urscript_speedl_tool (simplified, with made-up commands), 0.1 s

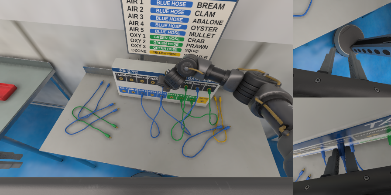R 101 596 510, -11 85 51, 96 21 -16, 15. L -491 553 99, 54 84 9, 59 -30 -75, 30. Base. Head 0 54. Camera 789, 0 81 58, 100 0 0

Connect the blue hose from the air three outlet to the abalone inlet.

right: speedl(in_tool([-0.005, 0.000, -0.003, 0.00, 0.00, 0.00]), a=5)
right: rq_move(186)
left: speedl(in_tool([0.000, 0.000, 0.000, 0.00, 0.00, 0.00]), a=5)
left: rq_move(185)
set_base([0.000, 0.000, 0.00])
set_head([0.00, 0.00])
